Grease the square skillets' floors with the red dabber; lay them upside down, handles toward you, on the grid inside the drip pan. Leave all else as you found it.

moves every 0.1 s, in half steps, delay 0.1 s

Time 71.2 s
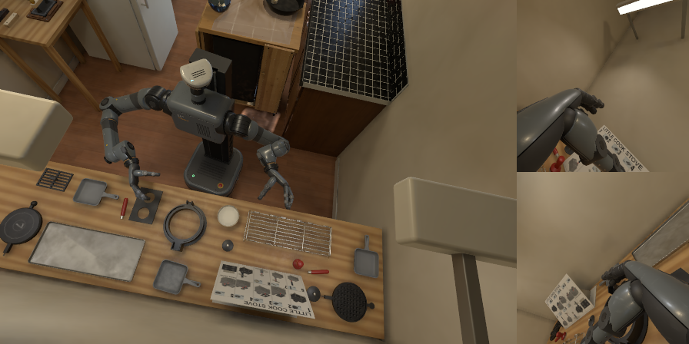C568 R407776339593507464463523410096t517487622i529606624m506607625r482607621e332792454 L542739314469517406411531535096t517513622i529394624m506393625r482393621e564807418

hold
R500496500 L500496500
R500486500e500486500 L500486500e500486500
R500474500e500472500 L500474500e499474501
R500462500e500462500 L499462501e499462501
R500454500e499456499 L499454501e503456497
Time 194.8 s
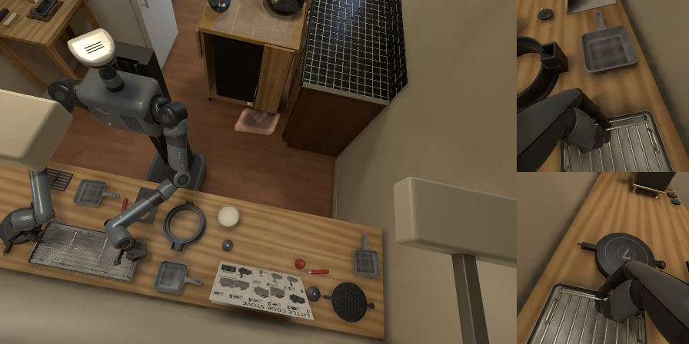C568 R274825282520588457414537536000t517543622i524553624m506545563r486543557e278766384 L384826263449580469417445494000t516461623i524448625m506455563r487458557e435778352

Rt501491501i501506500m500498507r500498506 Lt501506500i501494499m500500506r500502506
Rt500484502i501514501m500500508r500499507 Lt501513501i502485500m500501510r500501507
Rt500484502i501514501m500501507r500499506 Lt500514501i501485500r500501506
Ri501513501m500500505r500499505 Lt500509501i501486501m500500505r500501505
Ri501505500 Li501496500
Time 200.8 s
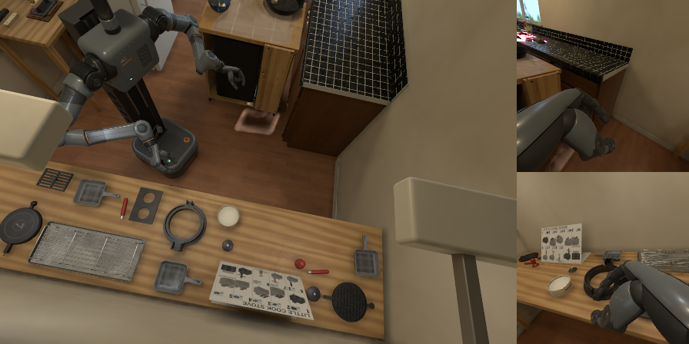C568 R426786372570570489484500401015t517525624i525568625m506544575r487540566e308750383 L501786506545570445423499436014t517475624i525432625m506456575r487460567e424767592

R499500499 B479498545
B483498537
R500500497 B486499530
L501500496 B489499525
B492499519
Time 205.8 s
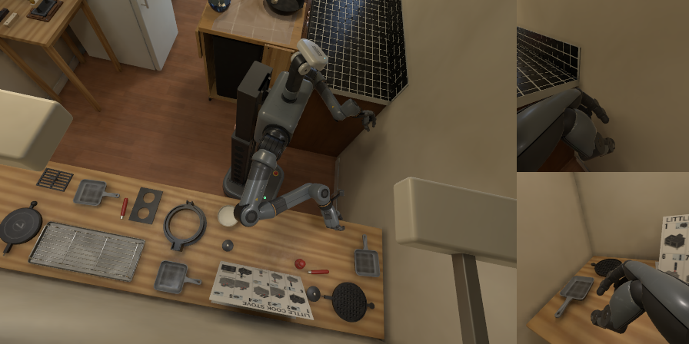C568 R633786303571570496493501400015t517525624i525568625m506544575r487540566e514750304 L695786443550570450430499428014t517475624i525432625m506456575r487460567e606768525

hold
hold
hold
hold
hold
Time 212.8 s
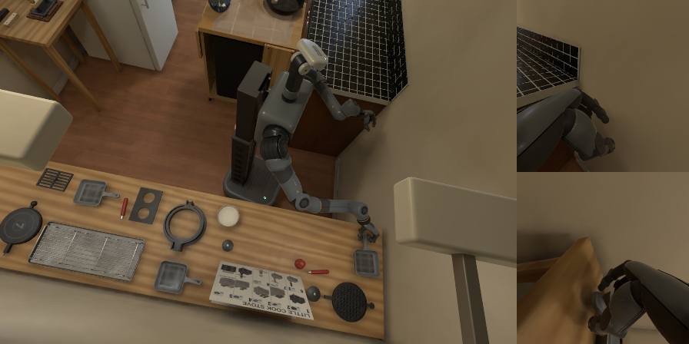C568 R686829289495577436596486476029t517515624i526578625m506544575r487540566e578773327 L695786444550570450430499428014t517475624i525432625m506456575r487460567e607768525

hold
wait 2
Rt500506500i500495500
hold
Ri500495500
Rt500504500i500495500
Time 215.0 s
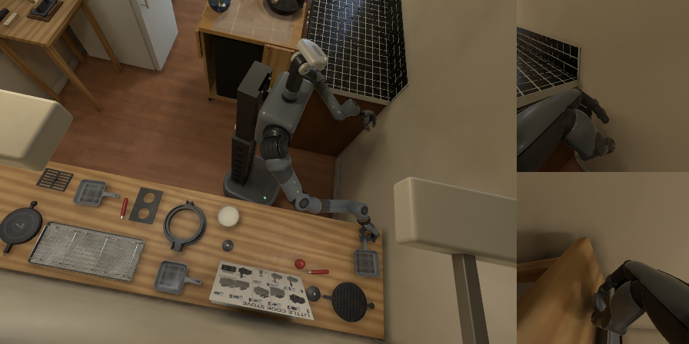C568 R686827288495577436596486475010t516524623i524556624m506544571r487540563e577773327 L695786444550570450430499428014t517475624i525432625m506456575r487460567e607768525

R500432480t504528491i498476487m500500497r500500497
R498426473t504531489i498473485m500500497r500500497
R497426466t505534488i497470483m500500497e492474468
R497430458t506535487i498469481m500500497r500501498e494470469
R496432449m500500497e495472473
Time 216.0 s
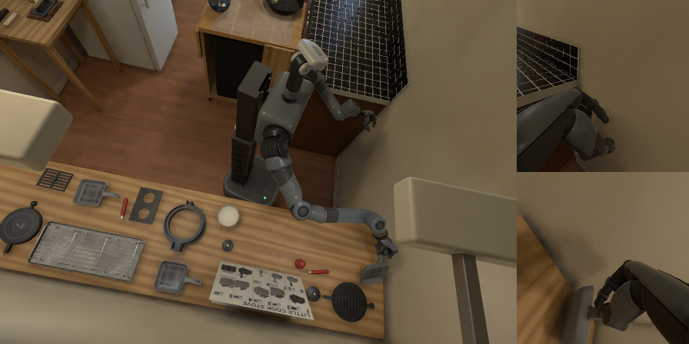C568 R684794265495577437596486476000t515536621i523542619m506545563r487542557e574760314 L695786444550570450430499428014t517475624i525432625m506456575r487460567e607768525

R491466429t506528487i498478486
R494464449t503502502i501509505m500499512r500498510
R497476477t504501503
Rt505498503
Rt505502502r500500503
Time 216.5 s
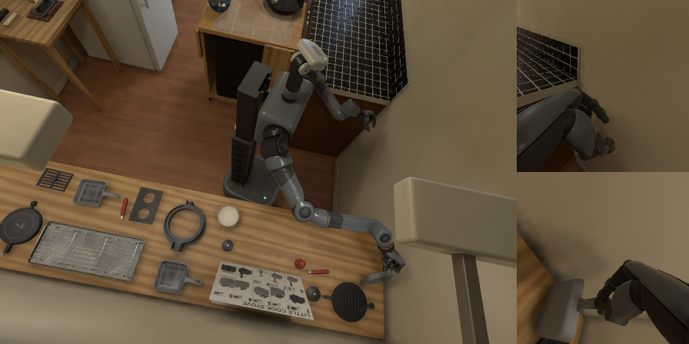C568 R683786252495577436596486476000t512540622i523544622m506544573r487540565e575754311 L695786444551570450430499428014t517475624i525432625m506456575r487460567e607768525

Rt505502500i500503502m500500499r500500499
Rm500500497r500500497
Rt504501499
R504504499m500500497r500500497
R508510500t503500500i500506502m500500499r500500499
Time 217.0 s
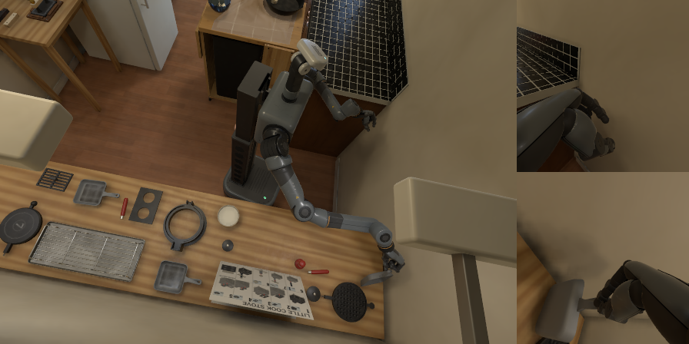C568 R683787252495577436596486476000t512542622i523544623m506544572r487541563e575754311 L695786444551570450430499428014t517475624i525432625m506456575r487460567e607768525

R511514503m500500501r500500501
R510516507r500500502
R506516514500498500500m500500501r500500501
R500516520500496500500t503500500
R496518530500496500500i501506502
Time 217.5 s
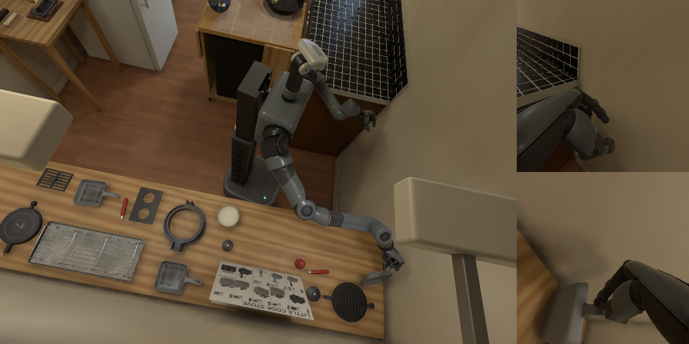C568 R685791255495577436596486477000t512541622i523545623m506544572r487540564e577755313 L695786444550570450430499428014t517475624i525432625m506456575r487460567e607768525

R493522538500496500500t502500500r500500501
R492524543500494500500
R492526543500494500500t502500500
R492530543500496500500
R492534543500496500500r500500499
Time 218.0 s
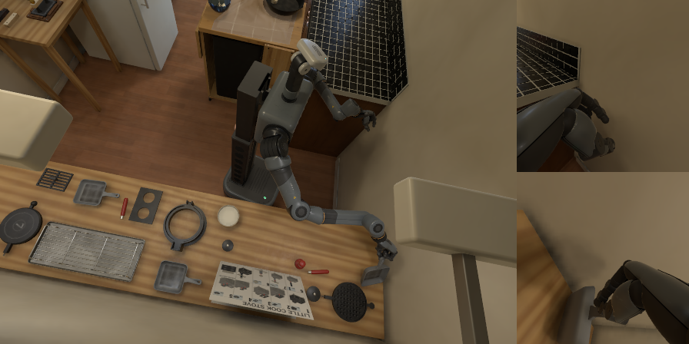C568 R683797266499577436597486481000t512541622i523545623m506544572r487540565e572761313 L695786444551570450430499428014t517475624i525432625m506456575r487460567e607768525

R492536537500494500500
R492538534500494500500t502500500
R493540533501494501500
R495542531501494501500t501501500i500504501m500500499r500500499
R495544528500496500500t501502499i500502500m500500498r500500498
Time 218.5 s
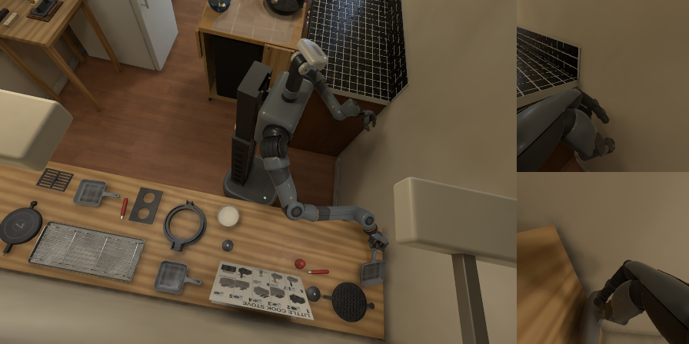C568 R682807276502577436598486486000t512541622i523547624m506544572r487540564e568767315 L695786444551570450430499428014t517475624i525432625m506456575r487460567e607768525

R493544527500496500500m500500498r500501498
R495544526500494500500i500504501m500500498r500501498
R496544521500494500500i501504501m500500498
R496542518500494500500t501501499i500505501r500500498e494508506
R496538516500494500500t501502499i500504501r500500499
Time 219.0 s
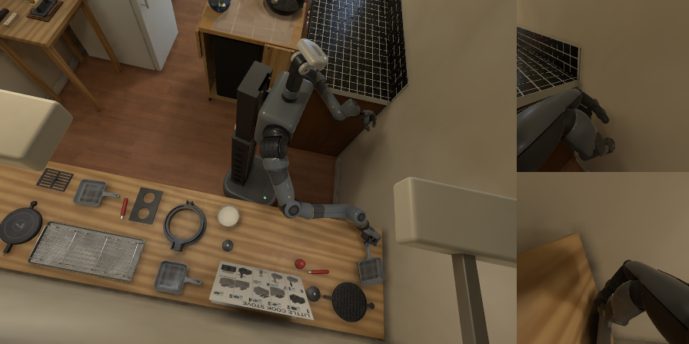C568 R680820283505577436599486491000t511541622i523545623m506544568r487541561e566772318 L695786444550570450430499428014t517475624i525432625m506456575r487460567e607768525

R496534516i500505501m500500499r500500499
R496532516500496500500t501501500
R497526517500496500500i500506502
R496522518500496500500m500500501r500500501
R496516518
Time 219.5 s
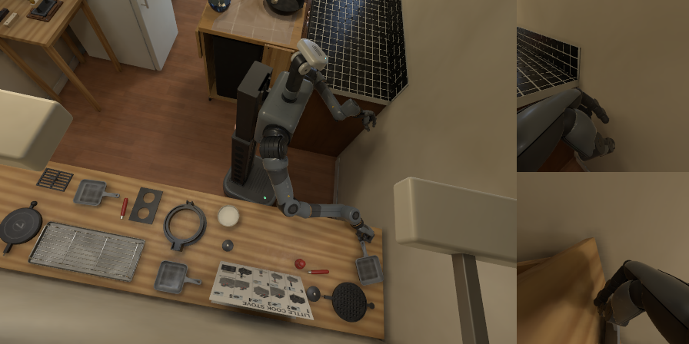C568 R680828288507576436599486495000t512540621i523546623m506544567r487541560e565774321 L695786444550570450430499428014t517475624i525432625m506456575r487460567e607768525

R496512518t501506498i500499499
R496504521t503518492i499485491
R495502523t504529483i498475481m500500499r500500499
R496500521t504522488i499482487m500500497r500500497
R497500520t503506498i500500499
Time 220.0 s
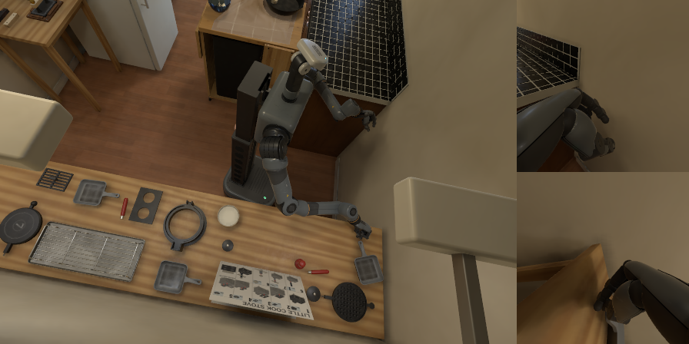C568 R678831293508576436599486496000t511554615i522533614m506545568r487541560e563777322 L695786444551570450430499428014t517475624i525432625m506456575r487460567e607768525

R499502513t502495503i501512507m500500497r500501497
Rt501489506i502517509m500500497r500501498
Rt500481507i502520509m500498509r500498509
Rt499479506m500498510
Rt500484503r500499508
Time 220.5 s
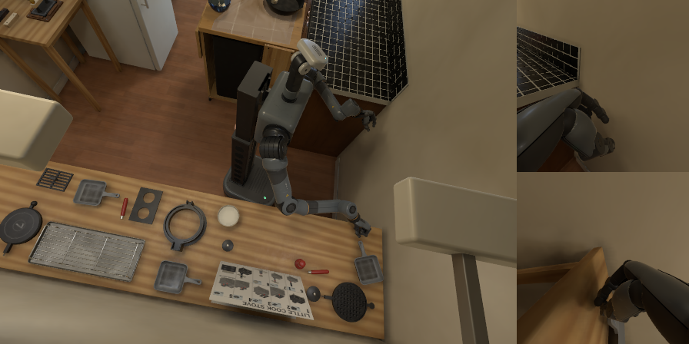C568 R678831295508576436599486496000t510542621i524548623m506544570r487540562e563777323 L695786444551570450430499428014t517475624i525432625m506456575r487460567e607768525

Rt501494501i500504502
Rt502500500
Rt503503500i500500501
R499498499t503501500i501506500
R499472499t503495500i502516499
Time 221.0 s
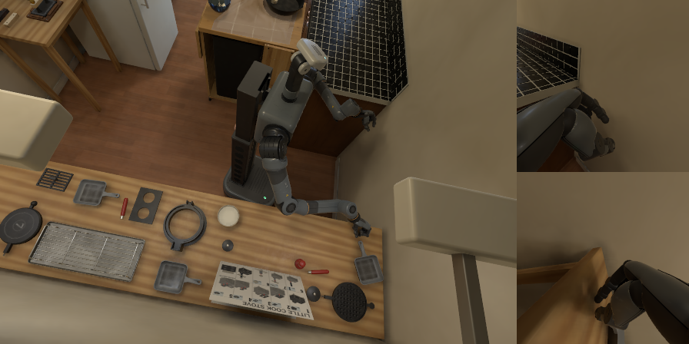C568 R678830295508576436599486496000t513533623i524552625m506544575r487540567e563777323 L695786444551570450430499428014t517475624i525432625m506456575r487460567e607768525

R501440496t502489500i502522499
R507428479500498500500t501485500i502519500
R512436456t501486500i501513500
R517456430501498501500e514464472
R520476413e521464476
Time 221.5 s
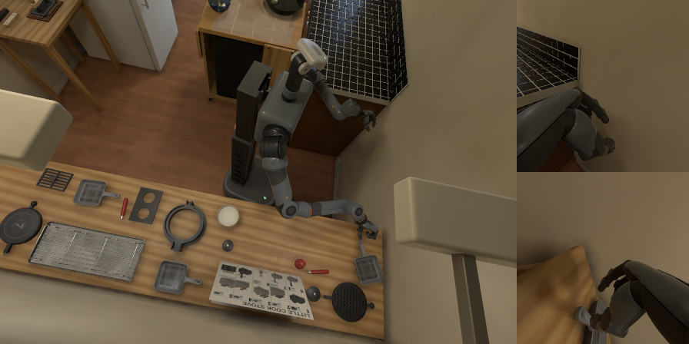C568 R680816289509576436599486497028t516517623i526578625m506544575r487540567e563773318 L695786444551570450430499428014t517475624i525432625m506456575r487460567e607768525

R519484404500498500500e524468484
R514486405t501500500i500499500e522470488
R509486405500498497500e524470490
R507488409
R503492442500498500500
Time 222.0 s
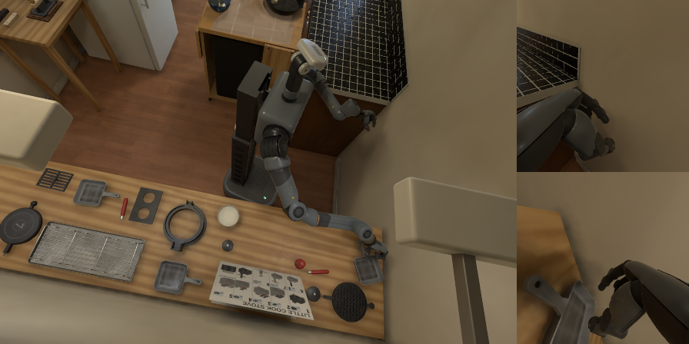C568 R684812263510577437599486498030t517514623i526578625m506544575r487540567e569764313 L695786444551570450430499428014t517475624i525432625m506456575r487460567e607768525

R503496480
hold
hold
hold
hold
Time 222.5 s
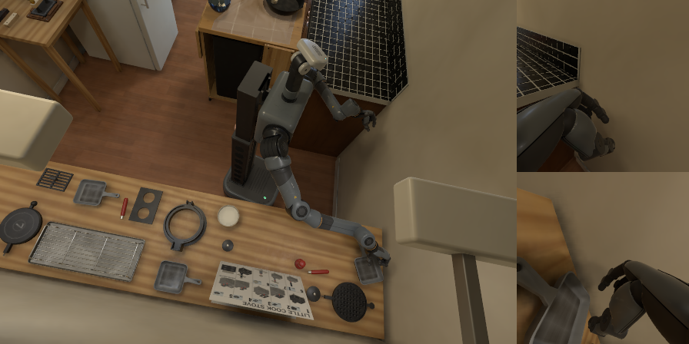C568 R685811258510577437599486499030t517514623i526578625m506544575r487540567e572761313 L695786444551570450430499428014t517475624i525432625m506456575r487460567e607768525

R500502500
R499502501
hold
hold
hold
R491514538
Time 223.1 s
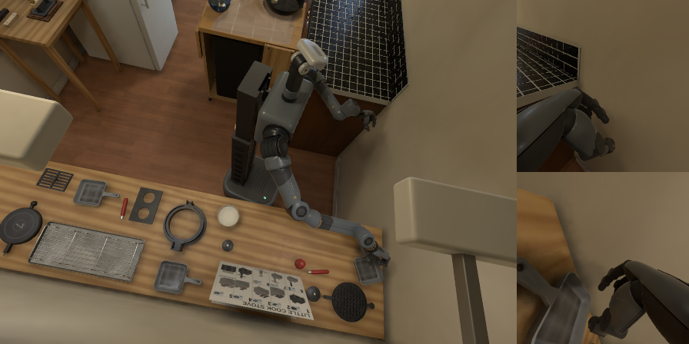C568 R684811258510577437599486499030t517514623i526578625m506544575r487540567e572761313 L695786444551570450430499428014t517475624i525432625m506456575r487460567e607768525

R481526577500498500500
R479530591
R480530584
R485536567
R489538543
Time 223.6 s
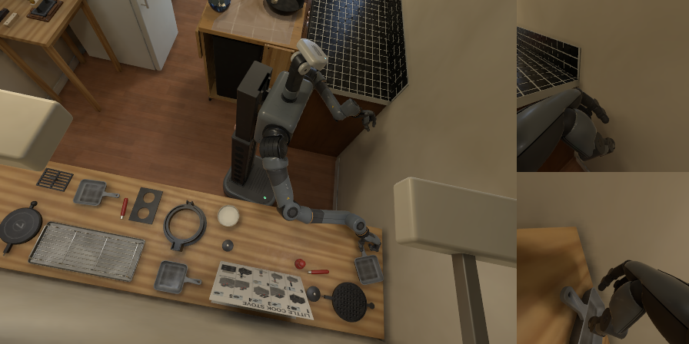C568 R680818277511577437599486500030t517514623i526578625m506544575r487540567e564769315 L695786444551570450430499428014t517475624i525432625m506456575r487460567e607768525

R495538520
R499534504
R501528496
R501526496
R500516497
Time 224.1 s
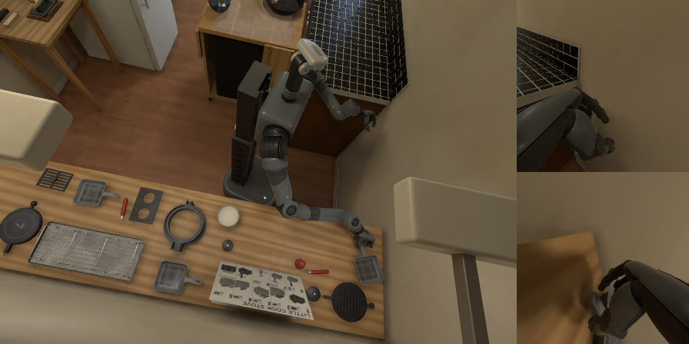C568 R679828281511577437599486500030t517514623i526578625m506544575r487540567e563773319 L695786444551570450430499428014t517475624i525432625m506456575r487460567e607768525

hold
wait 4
R501498499
hold
hold
hold
